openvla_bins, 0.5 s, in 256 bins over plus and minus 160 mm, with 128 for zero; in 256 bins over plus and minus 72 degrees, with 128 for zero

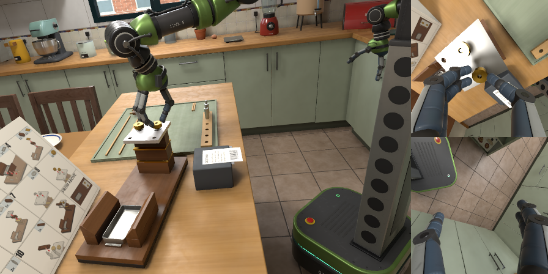R 730 -315 1322, -14 66 74, -58 -66 47, 126, tips 0 -75 146, 12 74 147, -12 74 147. L -142 -50 823, 2 92 40, 78 -26 57, 26, tips 0 22 144, 12 -22 146, -12 -20 146. Base. Camera 1386, -11 -87 -47

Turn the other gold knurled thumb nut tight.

128 128 128 128 128 128 255 128 128 128 128 128 128 128 128 128 127 128 128 117 45 84 50 128 128 128 128 128 128 128 128 128 128 128 128
